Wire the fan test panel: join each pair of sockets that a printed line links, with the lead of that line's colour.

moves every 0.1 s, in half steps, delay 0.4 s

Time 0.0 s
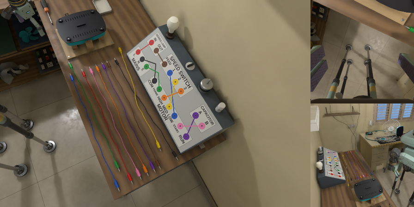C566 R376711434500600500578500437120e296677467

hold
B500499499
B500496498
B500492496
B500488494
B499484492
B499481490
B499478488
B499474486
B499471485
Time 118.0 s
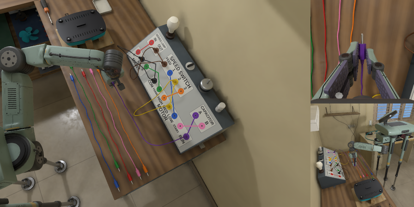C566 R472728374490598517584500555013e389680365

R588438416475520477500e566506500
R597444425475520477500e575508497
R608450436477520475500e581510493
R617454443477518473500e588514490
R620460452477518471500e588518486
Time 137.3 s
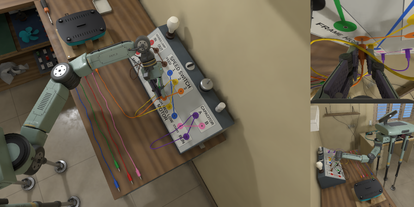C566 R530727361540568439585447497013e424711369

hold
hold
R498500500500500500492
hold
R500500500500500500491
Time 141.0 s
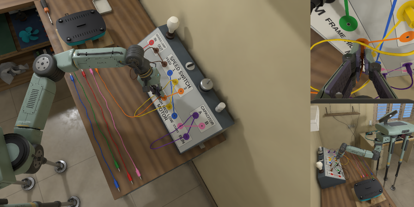C566 R529726361550583477585448496005e411698371

hold
hold
hold
R498500500500500500512
hold
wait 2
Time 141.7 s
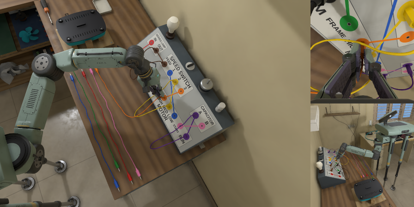C566 R529726361550584478585448497005e410696370

hold
hold
R494486501
R481462508
R468432512500500500503
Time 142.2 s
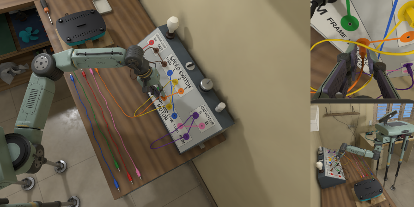C566 R528726361550584478585448497018e410696370

R460404517e479456491
R451390520502498504500e480440486
R440390529503492512500e484430478
R423418541505482523500e486444480
R403468553510474535500e480460486
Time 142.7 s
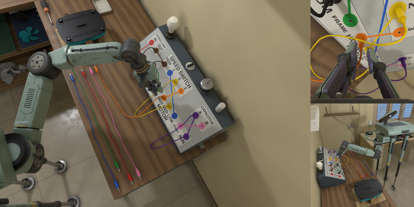C566 R524716362550584478585448497019e408694370

R390510566513468542500
R381530573515466542500
R381542571516468538500e443476485
R379552570518468534500e435478484
R383556567519472530500
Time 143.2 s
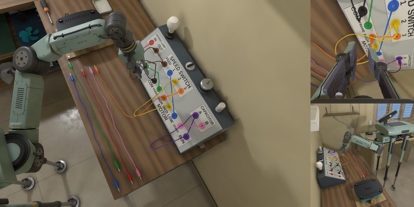C566 R503696373536593490593465508021e402679366

R388560565519474528500e445518502
R394564564517474526500e447530504
R402568559516476522500e448522498
R416570549514482516500
R435570537509492509500
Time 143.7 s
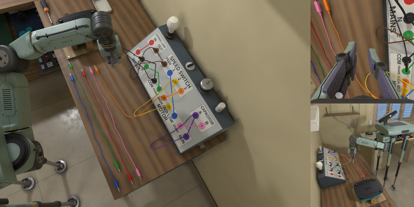C566 R472708391506599511595491531021e387674362

R457568525504498504500
R478564514
R492546503e490516503
R498522500
hold
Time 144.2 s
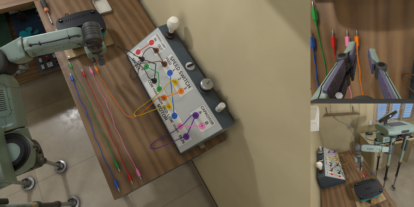C566 R450726404490597522589500545021e373681362

hold
hold
R496516498500498500500
R494534497500496500500
R492544497
R494542497
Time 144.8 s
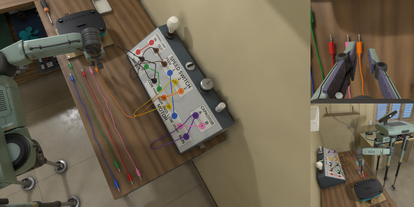C566 R448734405489597522589500545021e370685363

R496536498
R498532498
R500524498e500506502
R500516500e500500500
R500510500
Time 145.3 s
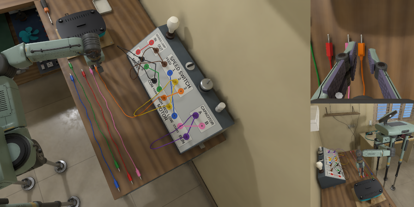C566 R447741405489597521589500546021e368689364

hold
hold
R500502500500500500488
hold
hold
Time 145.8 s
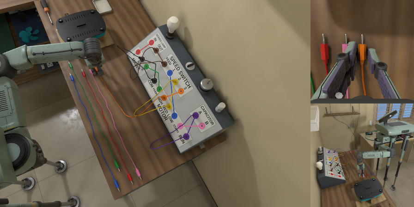C566 R446748404489597522589500546020e367691364

hold
hold
hold
hold
R502502502500500500490
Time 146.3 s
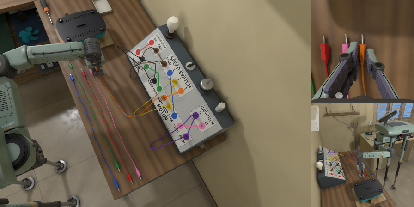C566 R446748404489597521589500546013e367691364

hold
R500502500
hold
hold
hold
R502474498
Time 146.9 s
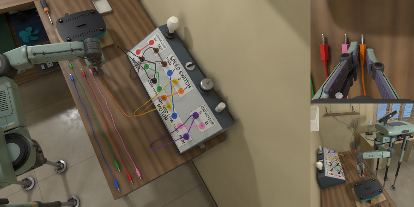C566 R446748404488597521589500546013e367691364

R511444491
R529420475495500495500
R549412459487504486500e526470499
R569412444479508475500e526478501
R585418429472510466500
R591428426466510462500
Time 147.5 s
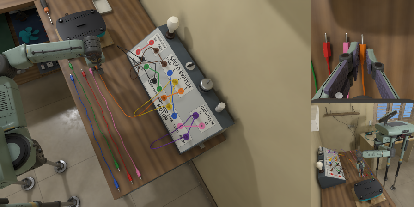C566 R447742404489597521589500546013e368689364

R600432423465512458500e532528518
R603438426465512456500e534530518
R609442428465512454500
R615450433467512454500
R620458438469512454500e554554520
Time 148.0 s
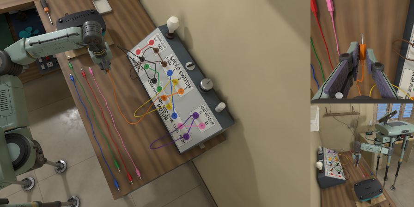C566 R466720388512599501590488542013e375686365

R626466442469510454500e560556517
R627472448471508454500
R630480453473506455500
R630488457475506459500
R625502466480504465500e581560499
